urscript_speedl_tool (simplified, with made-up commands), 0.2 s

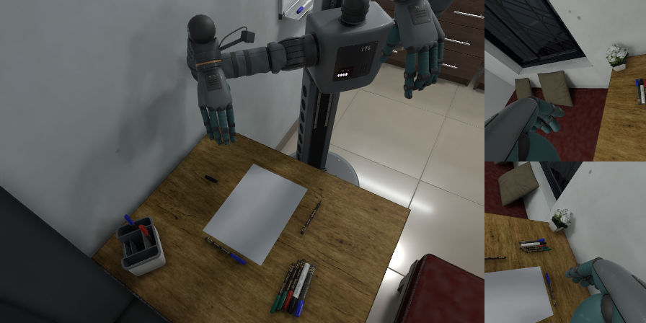R -87 578 572, 0 100 0, 20 0 -98, 96, tips 15 -12 123, 21 106 124, 4 106 125, -13 107 122, -28 104 102. L 282 439 543, 0 100 0, -20 0 98, 92, tips 15 12 123, 19 -106 124, 4 -85 123, -13 -92 122, -28 -99 105. Camera 1656, -6 79 61, 100 8 0

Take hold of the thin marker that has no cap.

right: speedl(in_tool([0.000, 0.000, 0.000, 0.00, 0.00, 0.00]), a=5)
right: rq_move(0)
right: set_thumb([0.000, 0.000, 0.000])
right: set_index([0.000, 0.000, 0.000])
right: set_middle([0.000, 0.000, 0.000])
right: set_ring([0.000, 0.000, 0.000])
right: set_little([0.000, 0.000, 0.000])
left: speedl(in_tool([0.000, 0.000, 0.000, 0.00, 0.00, 0.00]), a=5)
left: rq_move(67)
left: set_thumb([0.000, 0.000, 0.000])
left: set_index([-0.007, 0.000, 0.000])
left: set_middle([0.009, 0.098, -0.156])
left: set_ring([0.014, 0.125, -0.226])
left: set_little([0.027, 0.219, -0.181])
